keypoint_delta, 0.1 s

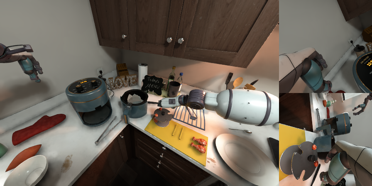R 187 489 519, 2 73 68, -100 -3 6, 21, tips 22 29 153, 23 87 155, 8 55 91. L -549 216 460, -13 97 21, 51 25 -82, 49, tips 22 -23 153, 30 -93 154, 6 -93 154. Base. Head 0 36. Camera 1547, 0 59 81, 100 0 0

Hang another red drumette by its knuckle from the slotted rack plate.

R499486507527514468539514485t500499500i500500500m501500501 L500500500497499503501501496t500500500i500500500m500500500 B500500500
